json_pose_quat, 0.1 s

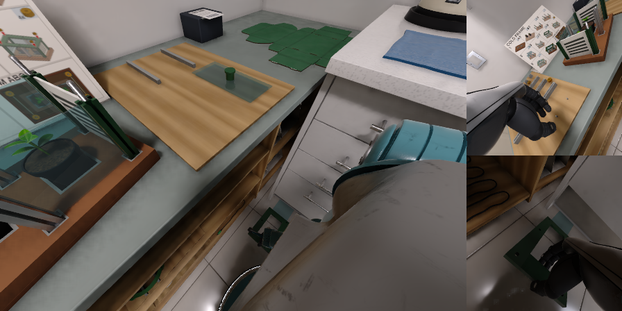R 239 -240 124, -1 43 -90, 1 -90 -43, 31, tips 16 23 125, 24 68 125, 7 69 125. L 380 458 942, 0 1 -100, -96 29 0, 20, tips 15 -30 124, 24 -65 125, 7 -65 125. Base. Head -47 54. Camera 269 -53 1052, 40 -43 -81, -73 -68 0
{"right": {"position": [0.239, -0.240, 0.124], "rotation": [0.222, -0.975, -0.007, 0.001], "gripper": 0.031, "thumb": [0.016, 0.023, 0.125], "index": [0.024, 0.068, 0.125], "middle": [0.007, 0.069, 0.125]}, "left": {"position": [0.380, 0.458, 0.942], "rotation": [0.003, -0.595, 0.804, 0.002], "gripper": 0.020, "thumb": [0.015, -0.030, 0.124], "index": [0.024, -0.065, 0.125], "middle": [0.007, -0.065, 0.125]}, "base": [0.000, 0.000, 0.000], "head": [-0.816, 0.943]}

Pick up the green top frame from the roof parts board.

{"right": {"position": [0.240, -0.242, 0.124], "rotation": [0.220, -0.976, -0.007, 0.001], "gripper": 0.016, "thumb": [0.019, 0.057, 0.113], "index": [0.022, 0.050, 0.119], "middle": [0.006, 0.052, 0.118]}, "left": {"thumb": [0.015, -0.029, 0.124]}, "head": [-0.816, 0.942]}
